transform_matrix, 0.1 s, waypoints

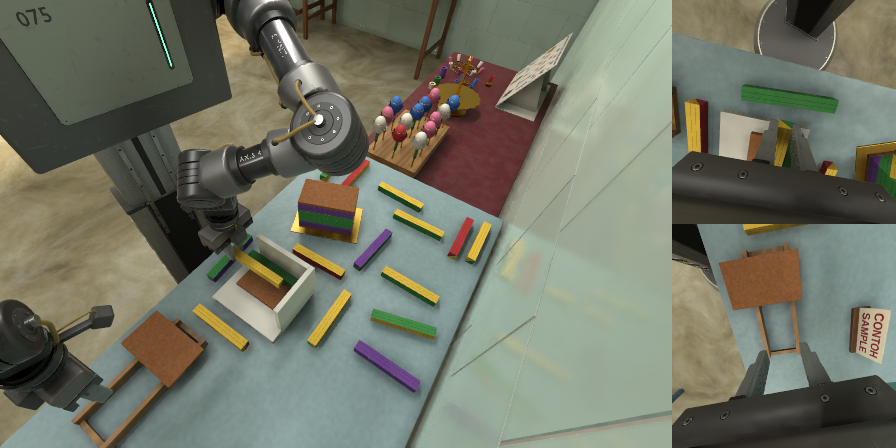R 380 -290 157, 0 0 -100, 96 29 0, 42. L 253 36 69, 0 0 -100, -22 98 0, 18. Base. Camera 708 -108 741, -41 45 -79, 69 72 5
right matrix: -0.294 0.956 0.001 0.380 0.956 0.294 -0.001 -0.290 -0.001 0.000 -1.000 0.157; gripper: 0.042
left matrix: -0.975 -0.221 -0.004 0.253 -0.221 0.975 0.000 0.036 0.003 0.001 -1.000 0.069; gripper: 0.018
base: 0.000 0.000 0.000

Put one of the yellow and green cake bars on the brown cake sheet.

right matrix: -0.294 0.956 0.001 0.380 0.956 0.294 -0.001 -0.290 -0.002 0.000 -1.000 0.157
left matrix: -0.973 -0.232 -0.001 0.254 -0.232 0.973 0.000 0.042 0.001 0.001 -1.000 0.061; gripper: 0.015
